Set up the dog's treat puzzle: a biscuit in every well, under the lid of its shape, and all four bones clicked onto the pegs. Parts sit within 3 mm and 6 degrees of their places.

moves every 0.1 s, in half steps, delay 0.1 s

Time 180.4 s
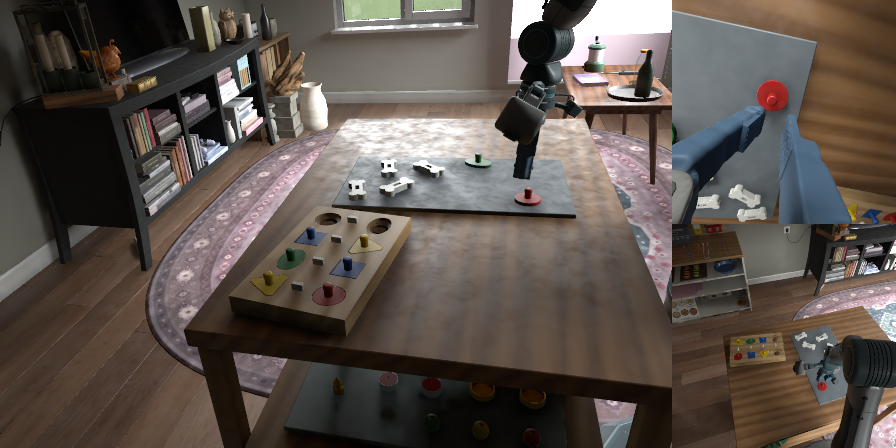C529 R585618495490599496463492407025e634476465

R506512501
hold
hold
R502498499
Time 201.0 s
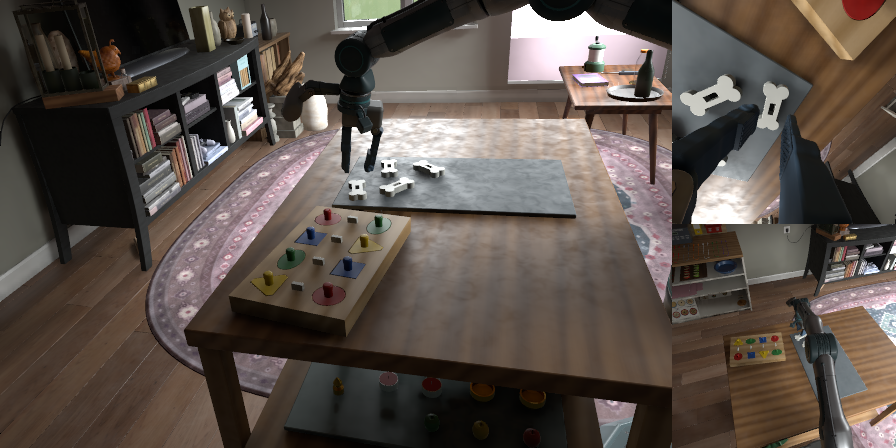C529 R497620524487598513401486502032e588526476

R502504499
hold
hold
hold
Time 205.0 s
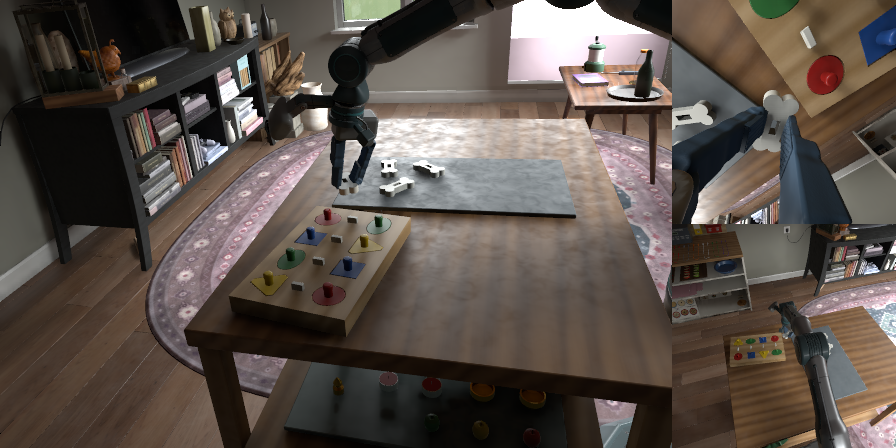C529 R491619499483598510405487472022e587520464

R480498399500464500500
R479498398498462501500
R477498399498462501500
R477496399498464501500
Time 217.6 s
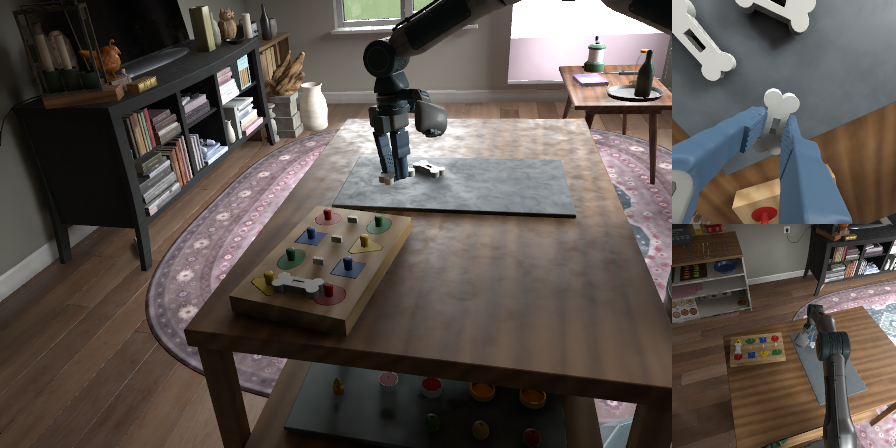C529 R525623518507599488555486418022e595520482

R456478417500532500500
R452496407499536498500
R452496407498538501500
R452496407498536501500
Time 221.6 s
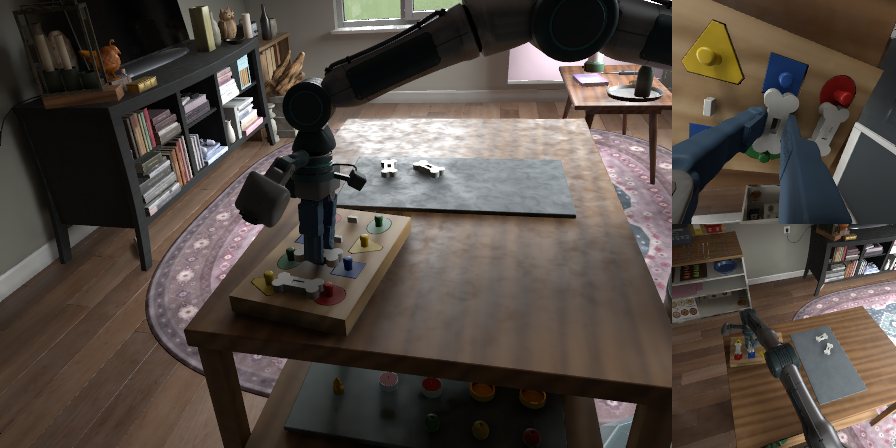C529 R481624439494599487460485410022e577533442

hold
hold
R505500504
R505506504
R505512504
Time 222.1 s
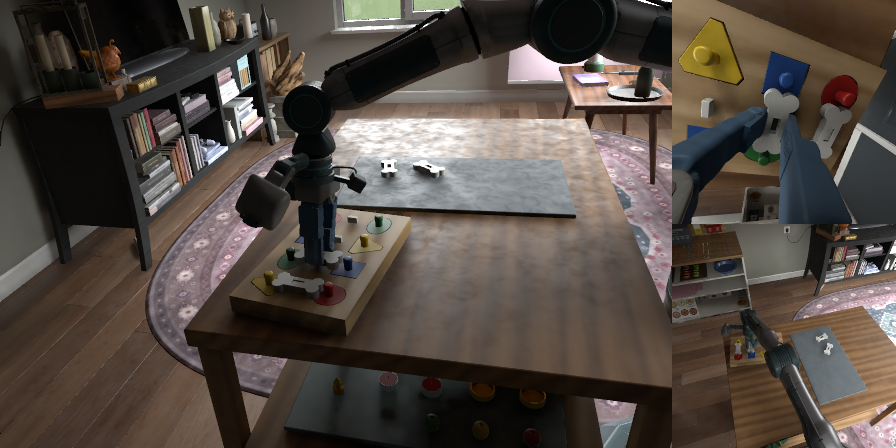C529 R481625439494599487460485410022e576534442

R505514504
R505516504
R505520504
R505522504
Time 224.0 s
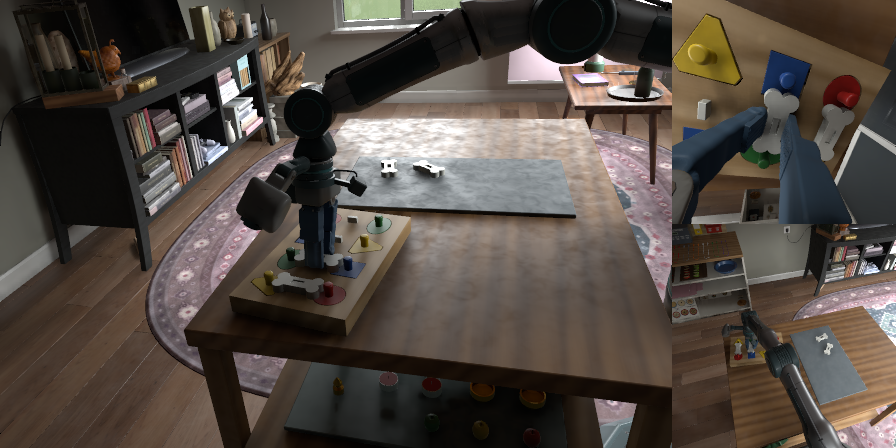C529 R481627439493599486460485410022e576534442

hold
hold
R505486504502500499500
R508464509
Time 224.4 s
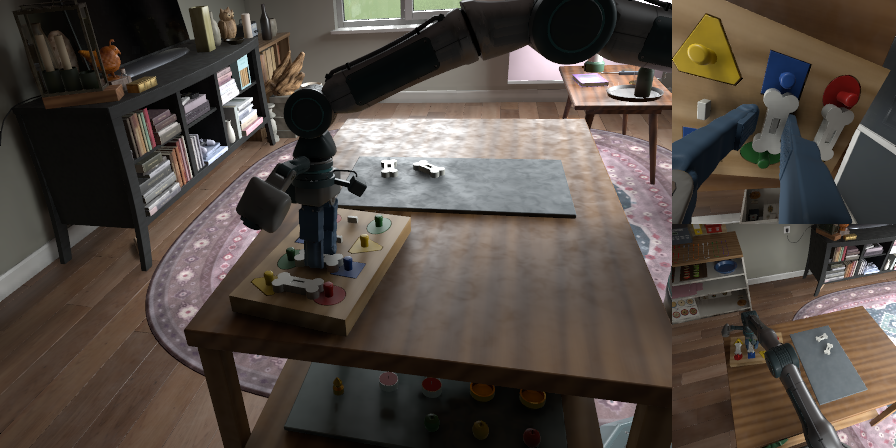C529 R481626439493599486460485410032e576534442

R512446528502502499500
R523450563502510499500
R533472590500520500500
R536490604500530500500
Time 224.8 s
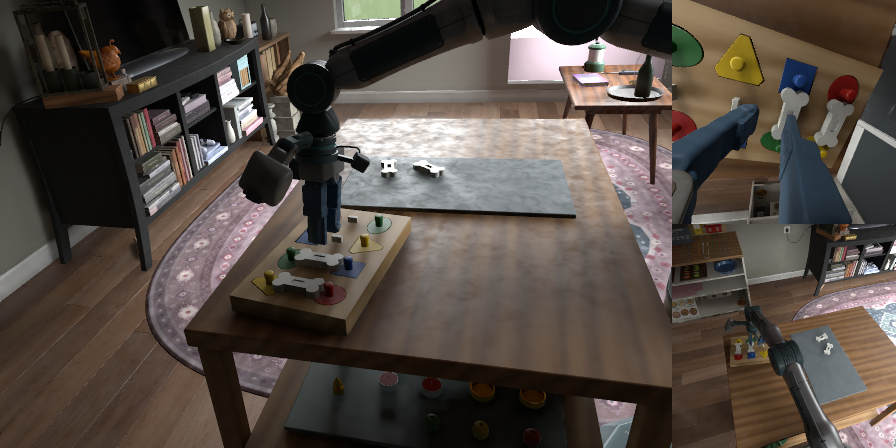C529 R484618448494599488455486412032e579528445

R536494604500536500500
R536498604500540500500
R538496606500540500500
R538496606500538500500
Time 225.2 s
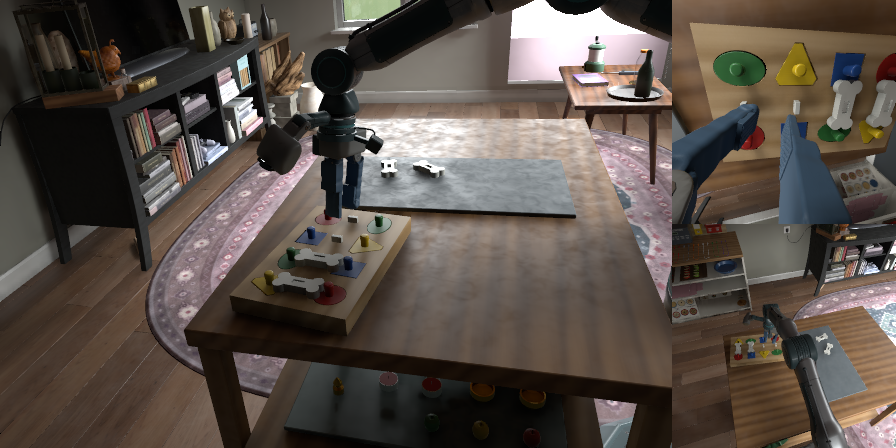C529 R491618470490599489434485427032e584520455

R536496604502538499500
R536498604502538499500
R536498604502538499500
R538498606500538500500
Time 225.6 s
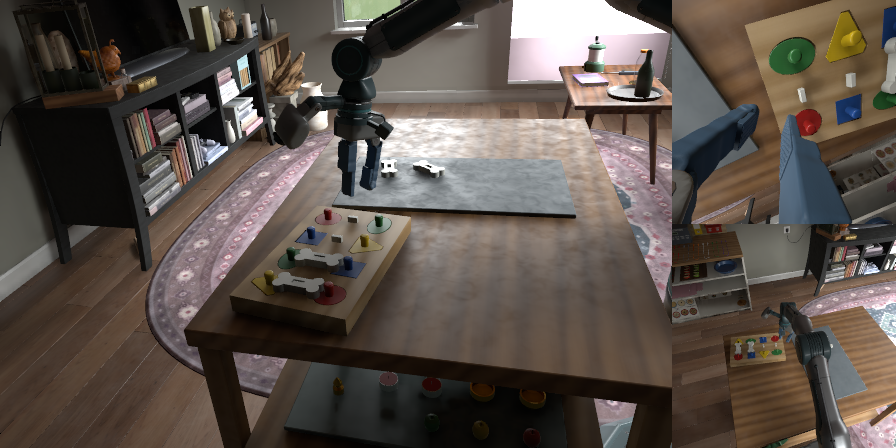C529 R498618492488599492416486448032e588517465

R538498603500538500500
R536496604502538499500
R535496603502538499500
R535498603503538501500
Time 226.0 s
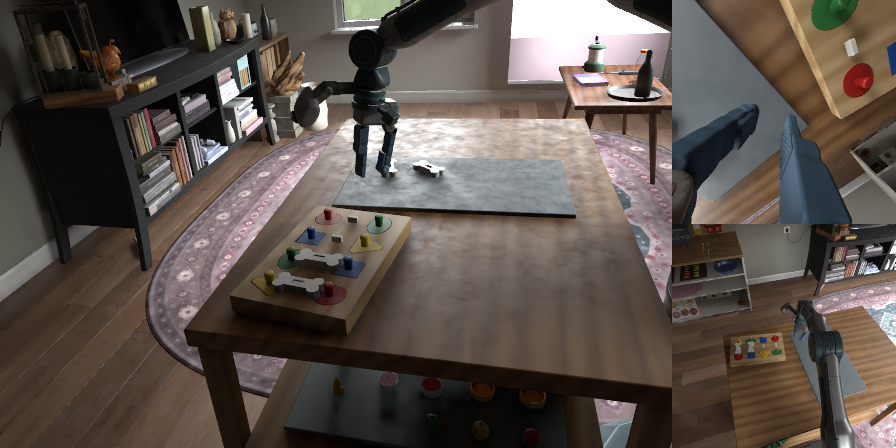C529 R505618514487599495405486473032e593517475

R538498603503538501500
R538498603502536499500
R537498602502532499500
R533500595500522500500
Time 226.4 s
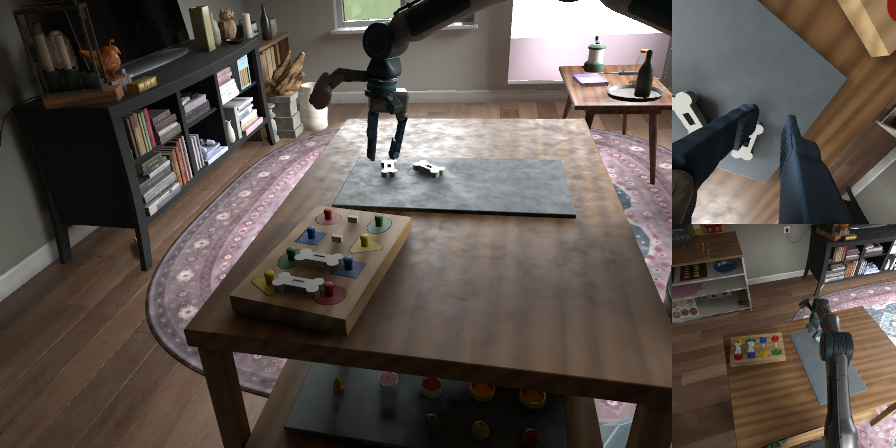C529 R513618536486599499401486500032e596520485

R528504579501512502500
R520514556
R513518529
R506516510502500499500
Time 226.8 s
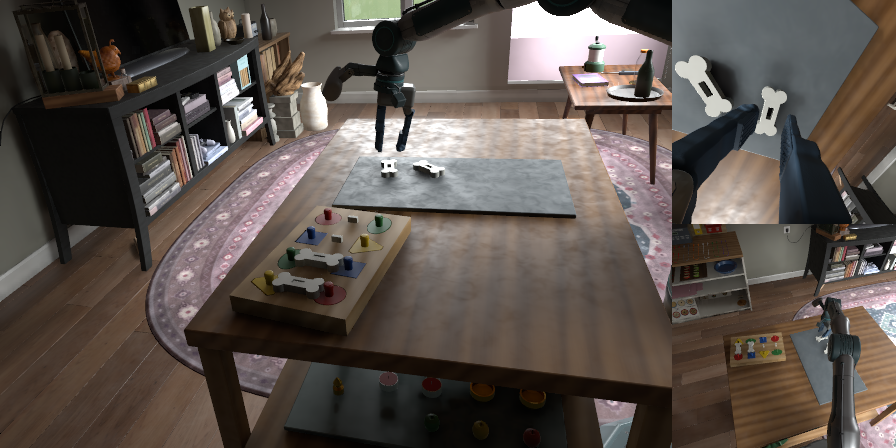C529 R518620552486599500401486508032e599527494

R501508502
hold
R502498496
hold
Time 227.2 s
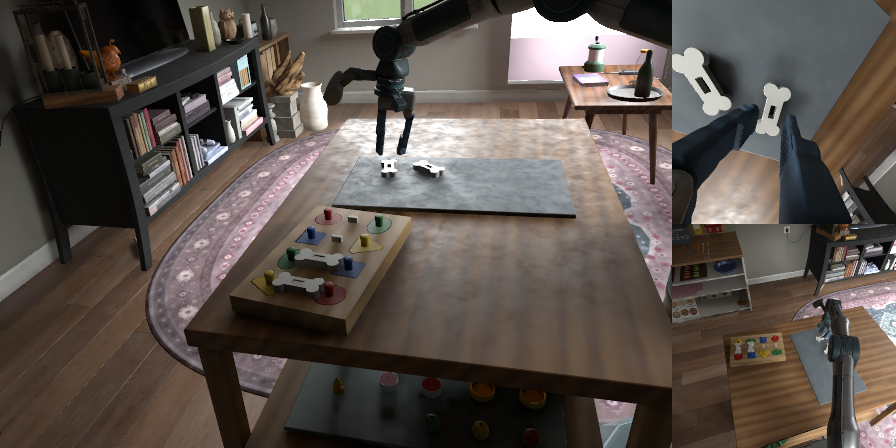C529 R518622553486599501401486508032e599530495

hold
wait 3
R501496494
hold
R501496494
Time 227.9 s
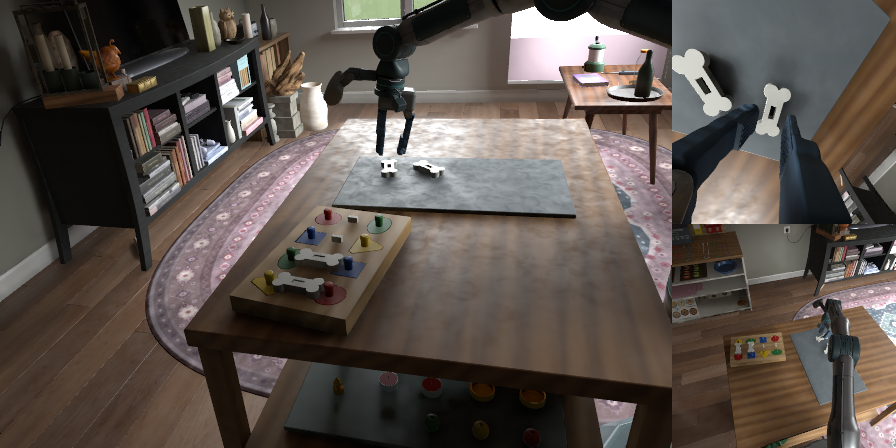C529 R518622552486599501401486508032e599529495

hold
hold
R499516498
R499532498
R499542498
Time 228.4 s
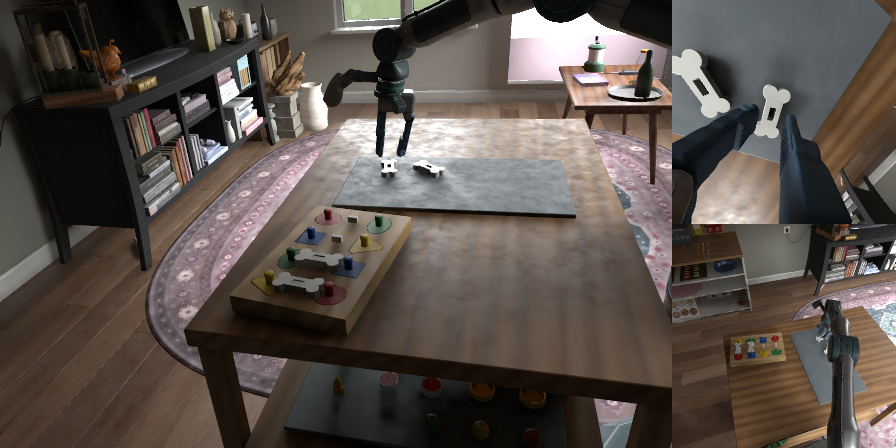C529 R518625552486599501401486508032e598530495

R501536497
R502528496
R501518497
R501506497
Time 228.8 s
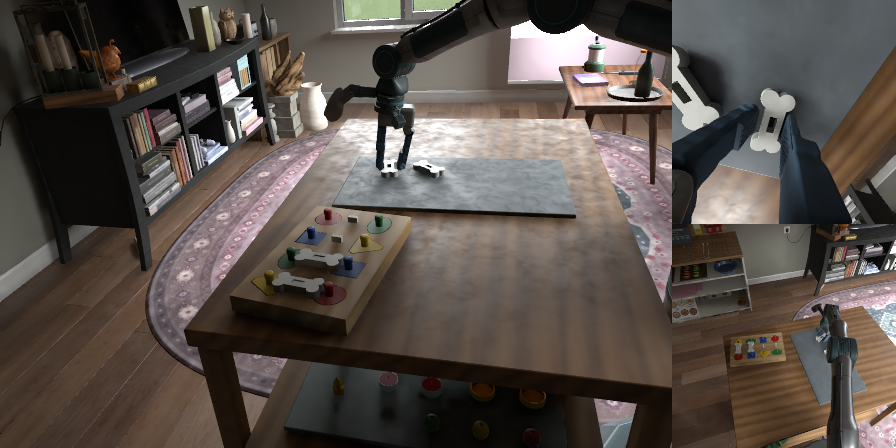C529 R518632552486599501401486508032e597534496

hold
hold
R503496498501500502468
hold
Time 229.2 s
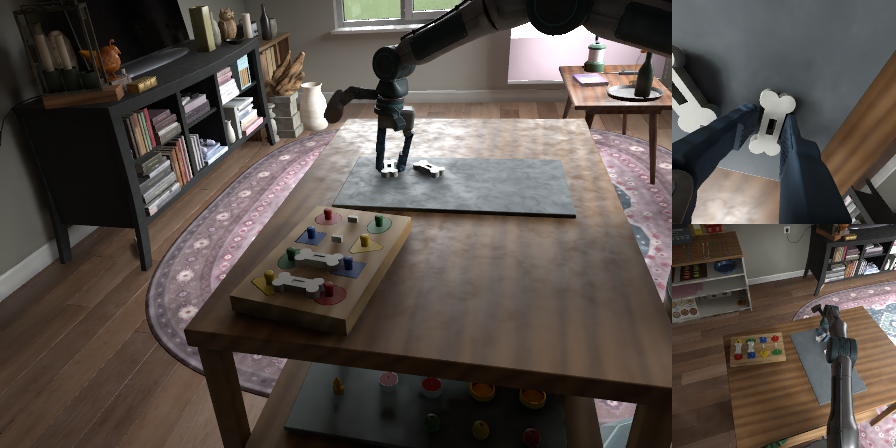C529 R518633552486599501401486508032e597535496

hold
hold
hold
hold
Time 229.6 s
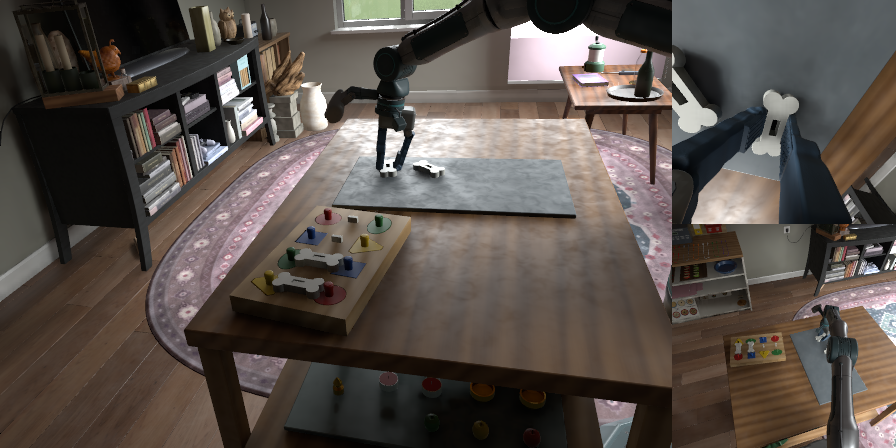C529 R518633552486599501401485508023e597534496

hold
R501496497
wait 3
R503472498
R501448494
R496426474500492500500
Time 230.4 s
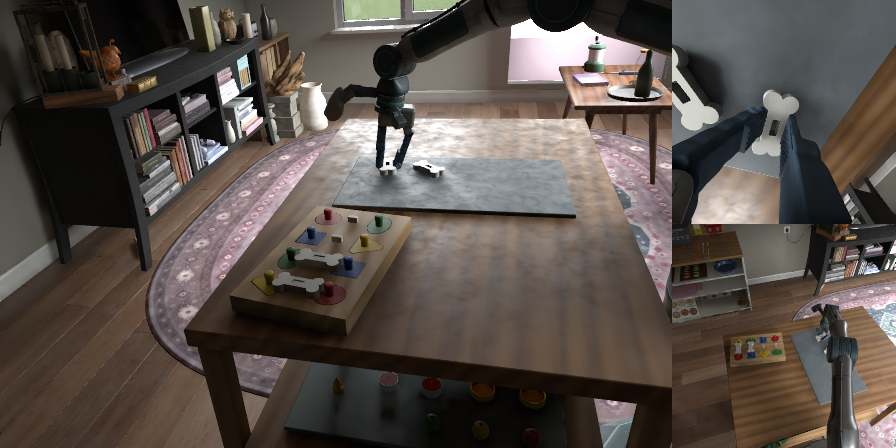C529 R518630552485599501401485508023e597533495

R488430451499482498500
R481450427501472497500
R477480413499466498500
R473496406500464500500
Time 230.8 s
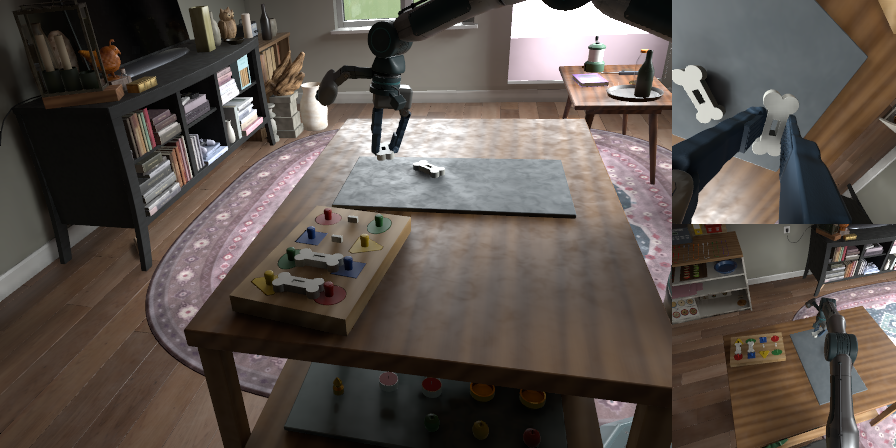C529 R514619541486599500401486493023e598524490

R474498408500464500500
R475496407500462500500
R475498407498462501500
R474498405498462501500
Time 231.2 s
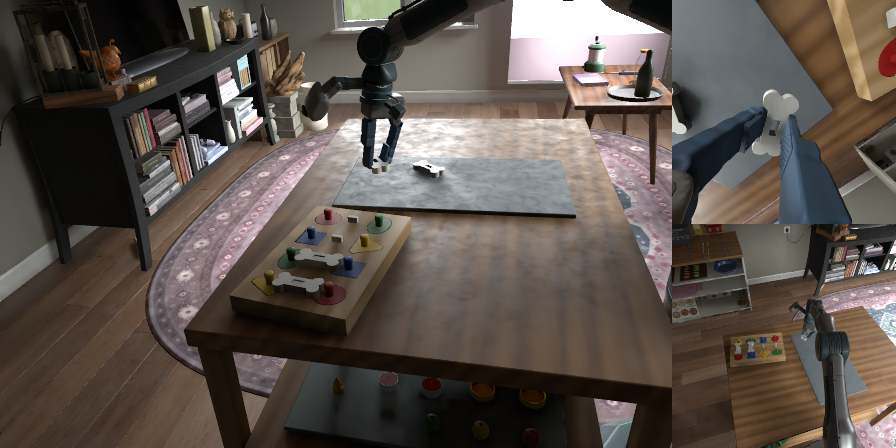C529 R508619522487599496407486466023e595519482

R474496405500462500500
R474496405500462500500
R475498407499464498500
R475498407499464498500
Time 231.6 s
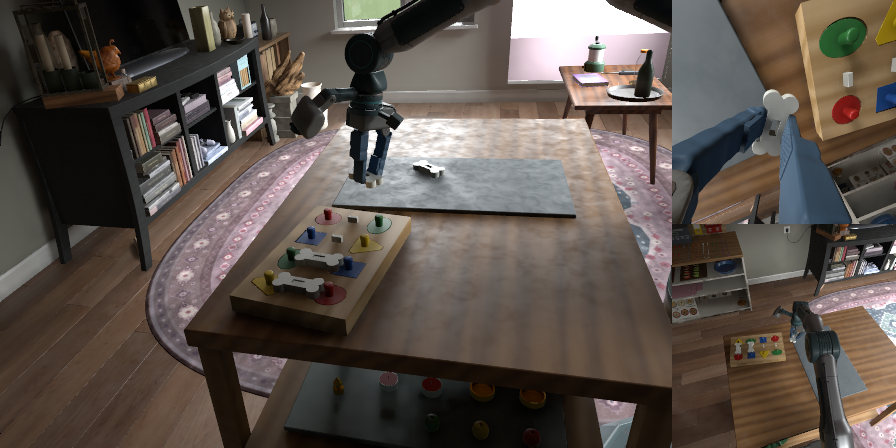C529 R503619503488599493420486442023e592517473

R474498408500462500500
R474496408498462501500
R475496407498462501500
R475498407500462500500
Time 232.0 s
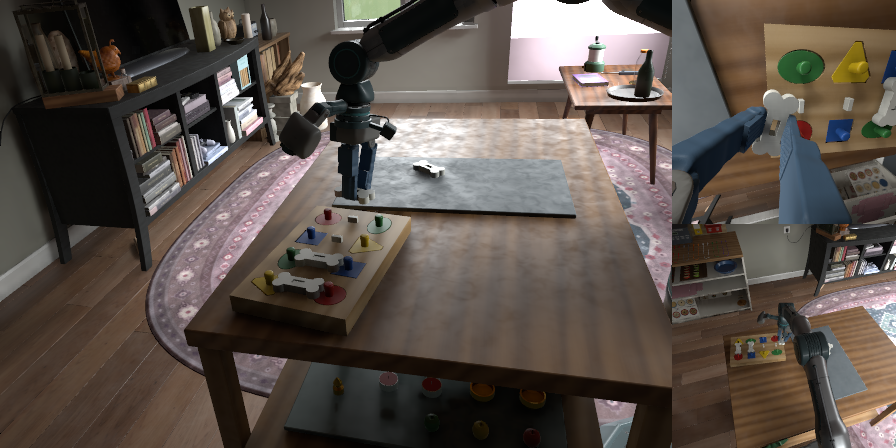C529 R497619484491599490438487423023e588518464

R475498407500464500500
R475500410500474500500
R477502418498484501500
R483510438498492501500
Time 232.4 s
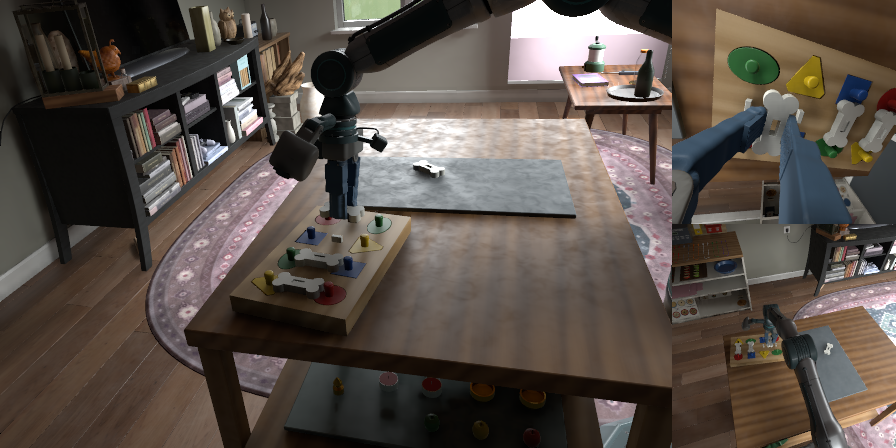C529 R491619465494599489457487411023e584521455

R489516460
R496516482
R501510494
R503502501
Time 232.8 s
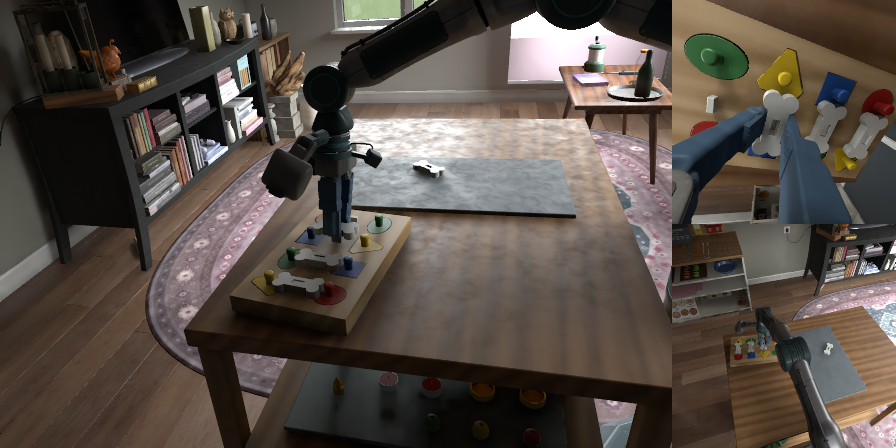C529 R489623457494599488459487410023e581524451

hold
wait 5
R504498502
hold
hold
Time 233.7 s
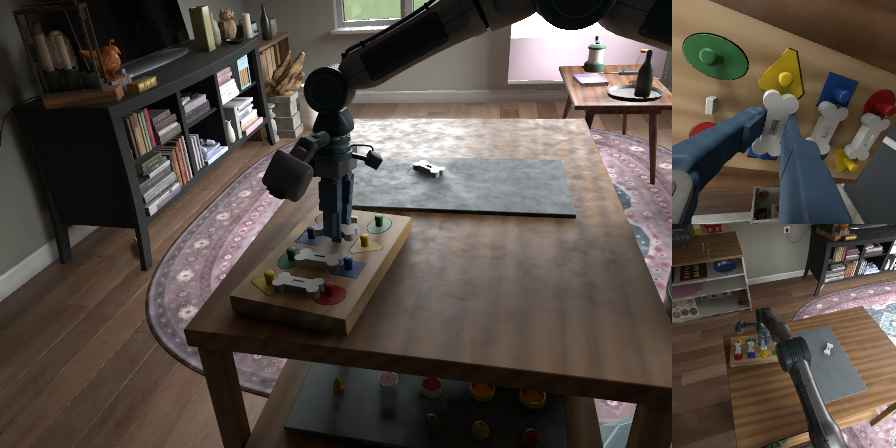C529 R489623458494599488459486410023e581525451

R503496501
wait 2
R502500499
R503502498
R503504498
R503504498
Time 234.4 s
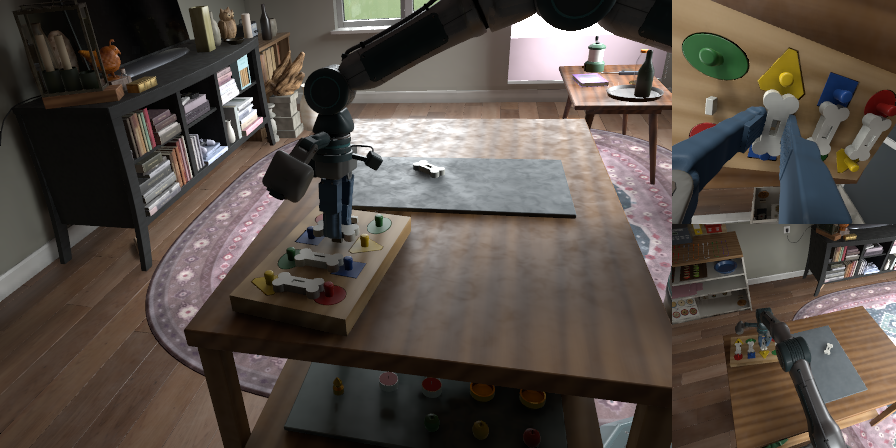C529 R489624458494599488459486410023e581525451

R503506501
R503506501
R503504501
hold
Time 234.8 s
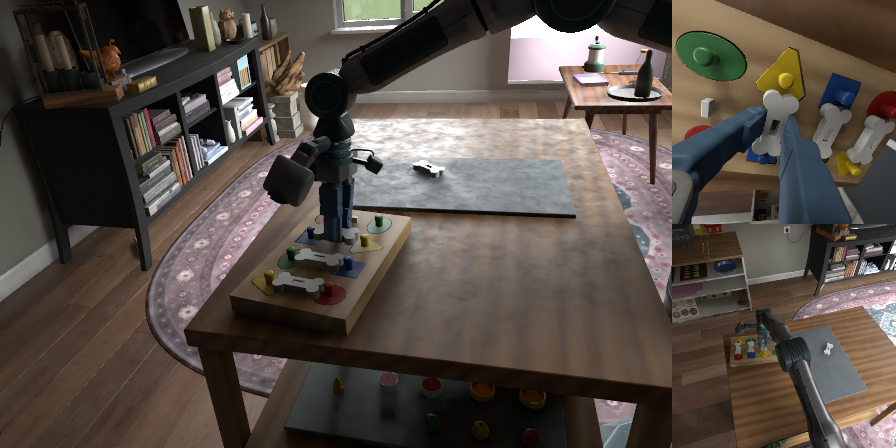C529 R489625457494599488459486410023e581526451

hold
hold
R503500501
R503506501
R503512501
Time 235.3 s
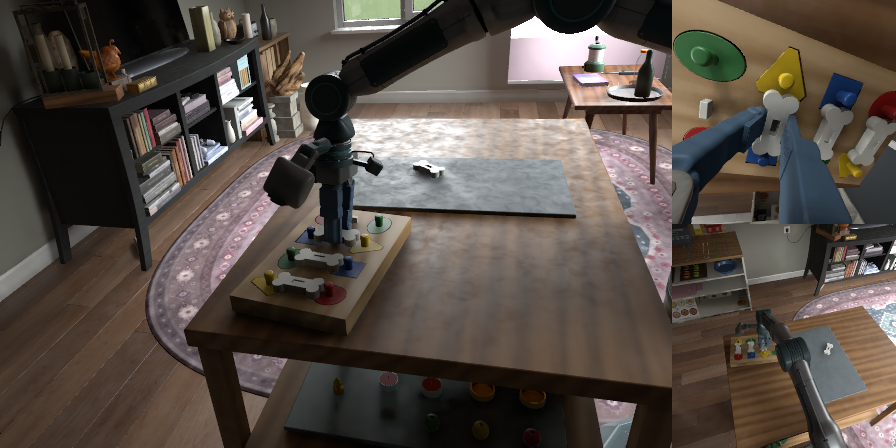C529 R489626457494599488459486410023e581526451

R503514501
R503516501
R503520501
R503522501
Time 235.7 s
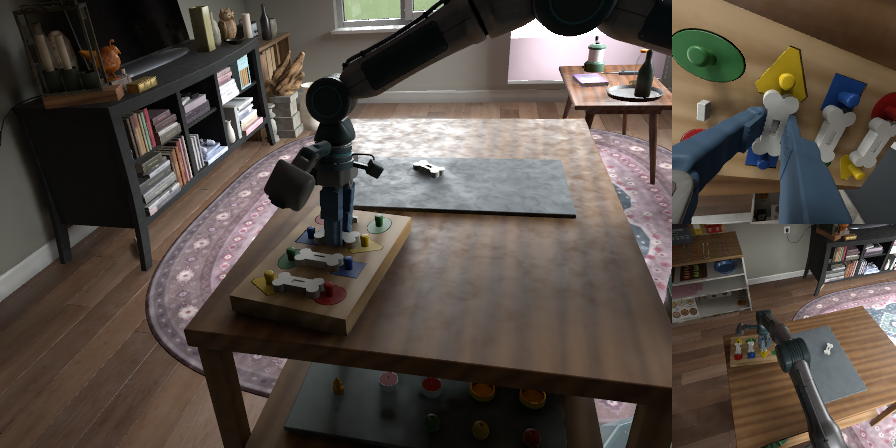C529 R489627457494599488459486410023e580527451

hold
hold
R503508501
R503498501
R503494501
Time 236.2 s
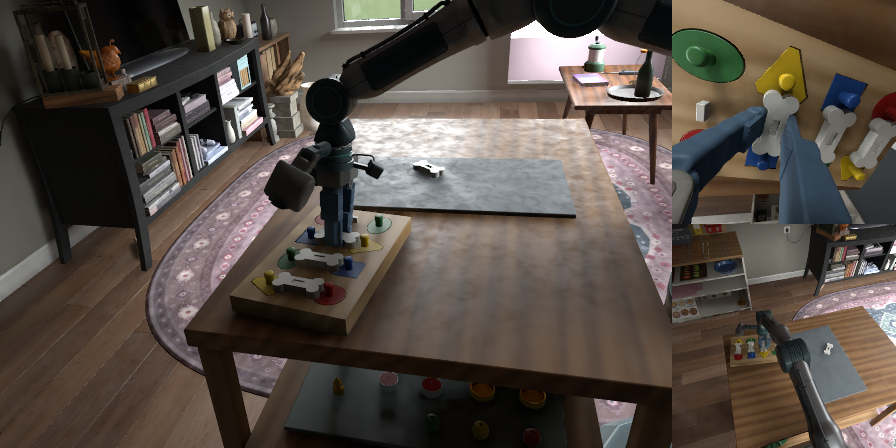C529 R489627457494599488459486410023e580527451

R503492501
hold
hold
hold
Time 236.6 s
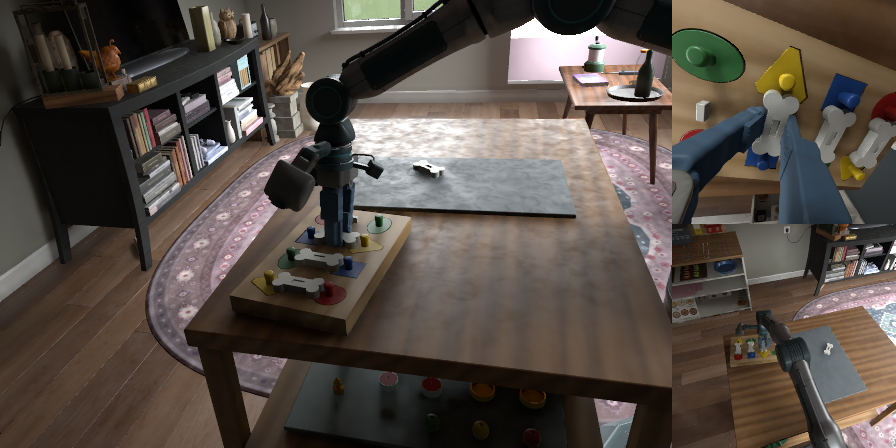C529 R489627457494599487459486410023e580526451

R504496500
hold
hold
hold
R503496501500500500500
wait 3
R503496501500500500510
R503496501500500500509
hold
hold
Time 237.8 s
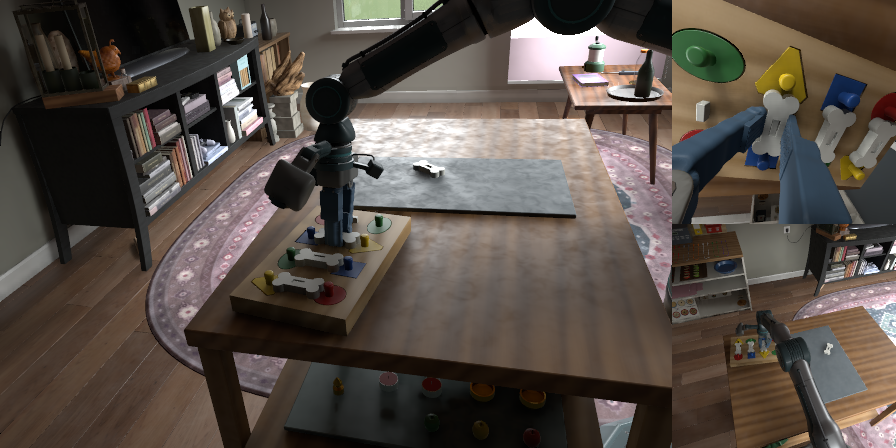C529 R489627457494599487459486410023e580526451

R503492501
R505472504
R510450513
R527448540502504499500
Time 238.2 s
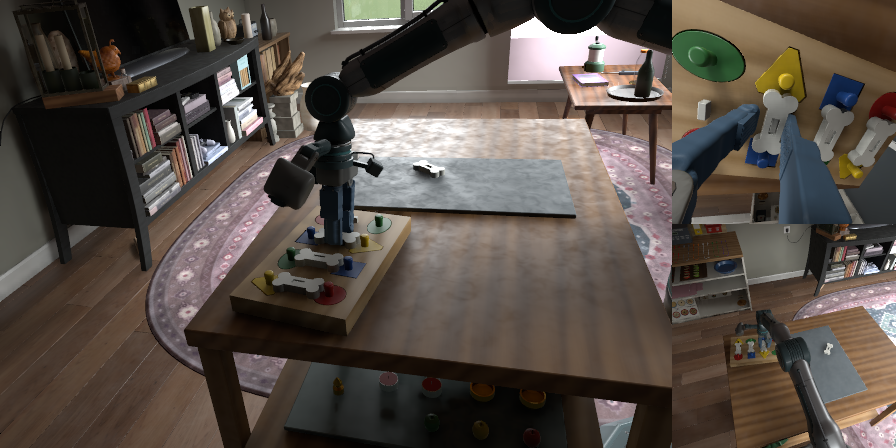C529 R489625457494599487459486410032e581525451

R544464567502510499500
R554482587500516500500
R557492592500518500500
R558498594499520498500
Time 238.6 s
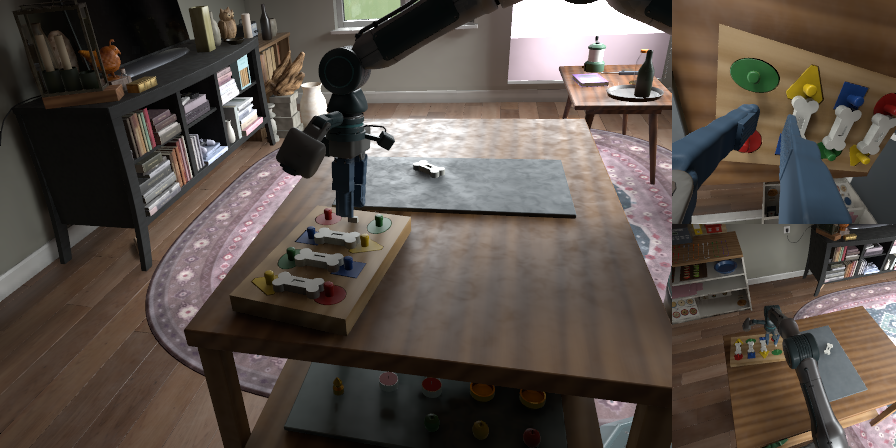C529 R496618469493599488453486413032e587516456

R560498592499520498500
R561498594500520500500
R558496594502520499500
R558496594502520499500
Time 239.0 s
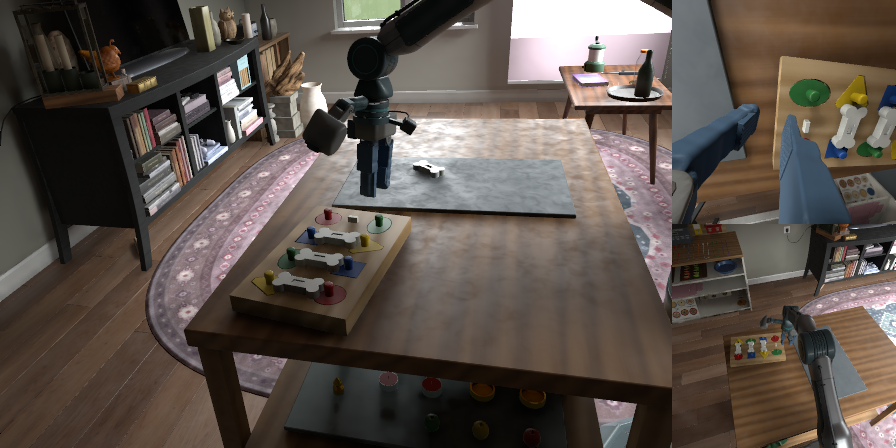C529 R508618489491599488441486420032e593510466

R557498592502520499500
R560498592500520500500
R559498591500520500500
R560496592502520499500
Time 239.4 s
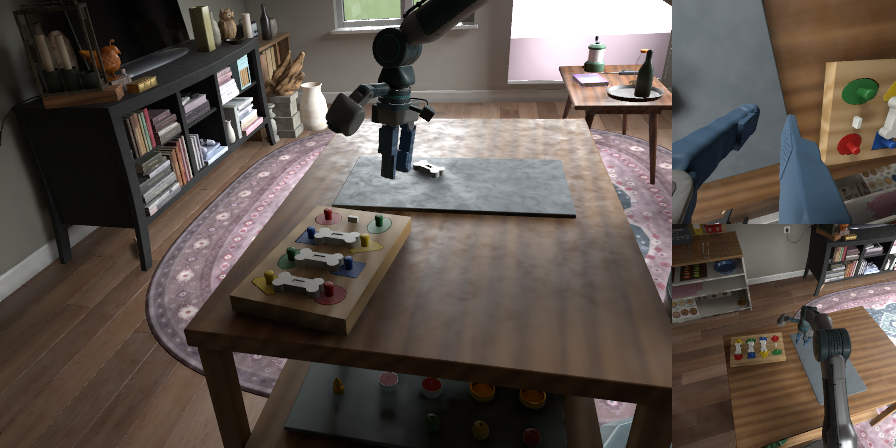C529 R520618509490599490430486430032e600507475

R559496591502520499500
R557496592502520499500
R555498588502518499500
R551500579502512499500
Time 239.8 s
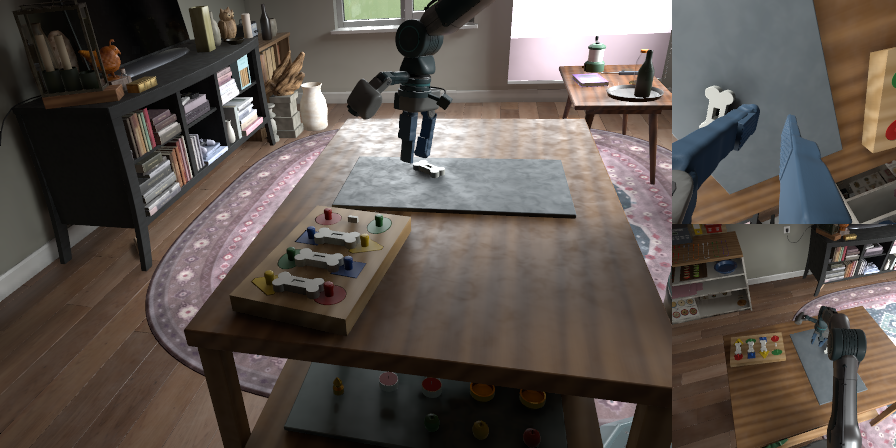C529 R532618528489599491421486441032e606506484

R544506567500508500500
R531514547
R519520526
R508514509
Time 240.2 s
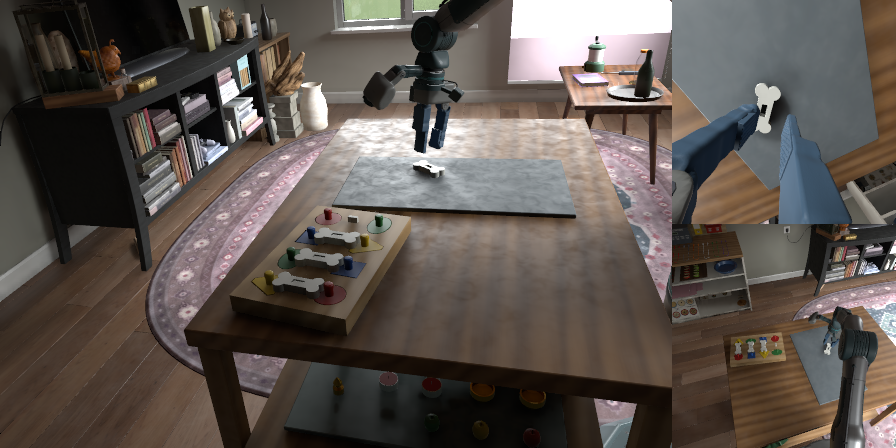C529 R541620543488599492417485447032e610508492

R504508502
hold
hold
hold
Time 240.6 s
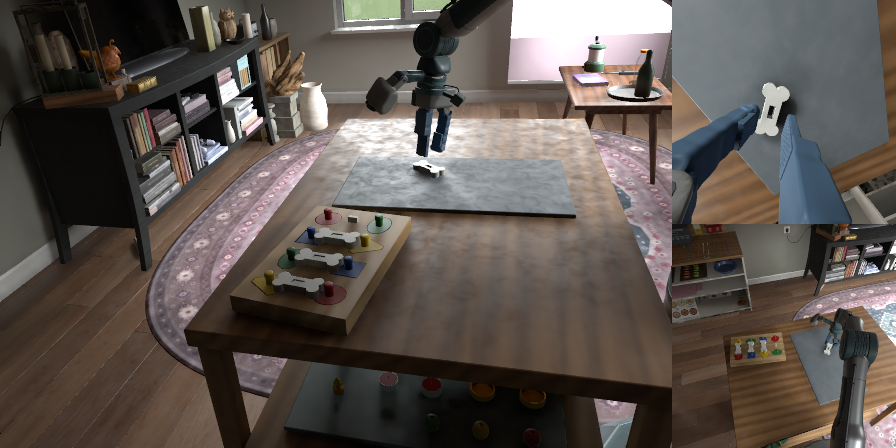C529 R542622544488599492417486446032e610510493

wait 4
R501498494
hold
R500496496
R501496497
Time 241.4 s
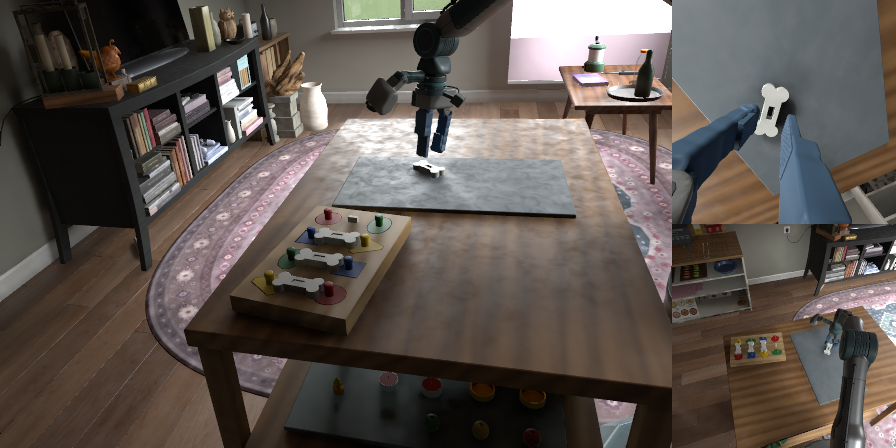C529 R542622544488599492417486446032e610510493

hold
hold
R502508499
R502526499
R502538499502500499500
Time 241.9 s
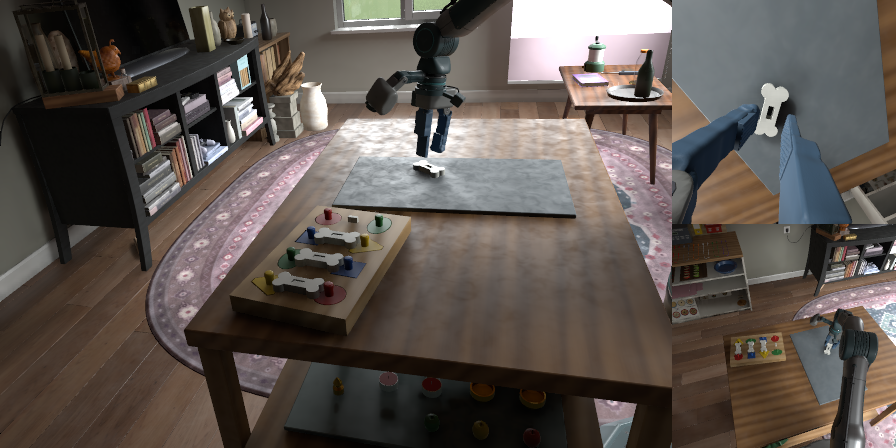C529 R542623544488599492417486446032e610510493

R502538499
R501530497
R501522497
R501510497
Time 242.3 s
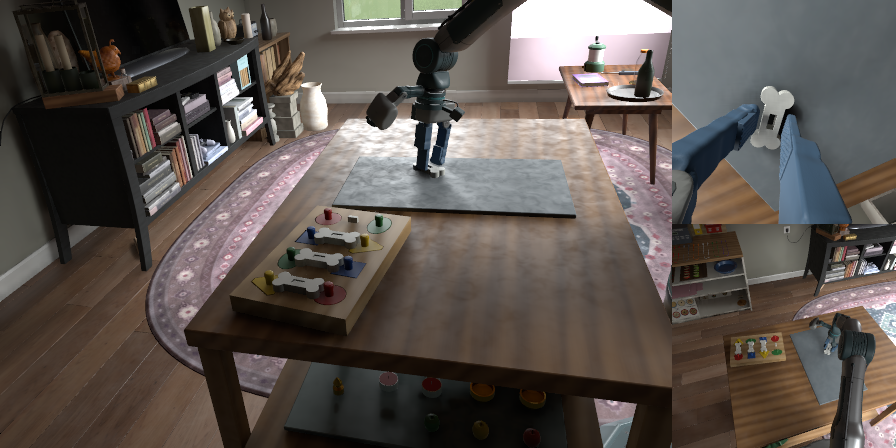C529 R542631544489599492417487446032e608514495

hold
hold
R503498498501500502468
hold
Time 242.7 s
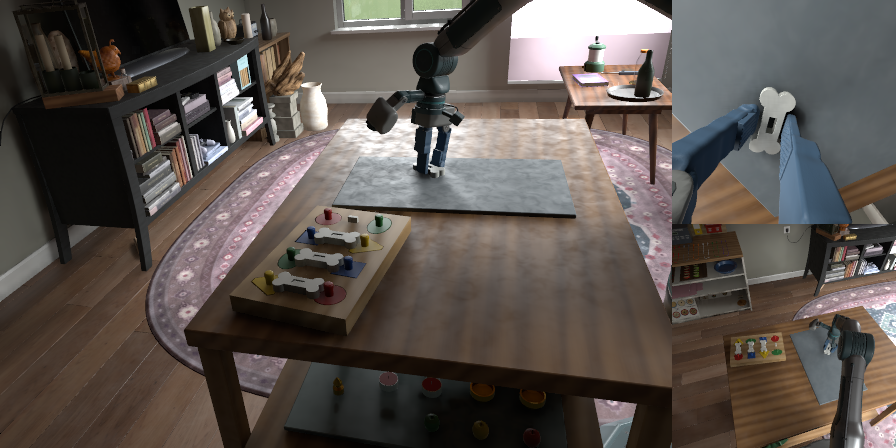C529 R542633544489599493417487446032e608515495

R502496499
hold
R501496497
hold
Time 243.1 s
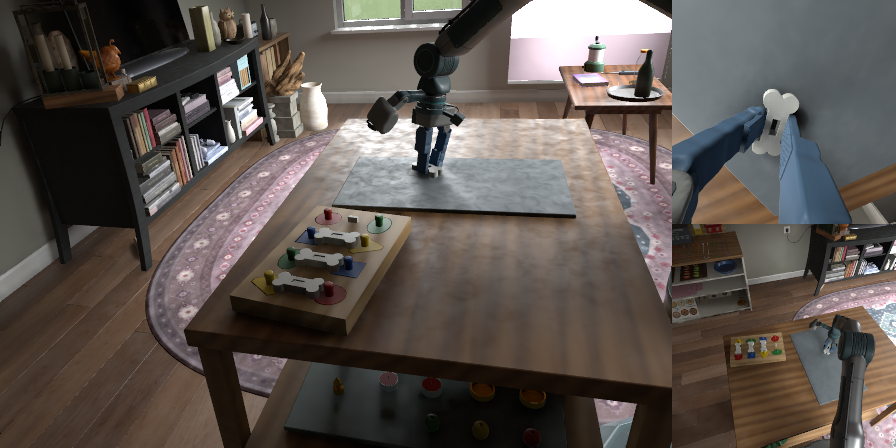C529 R542633544488599493417486446023e608515495

hold
R501494497
R501474497
R500452496500498500500
R491432482500494500500
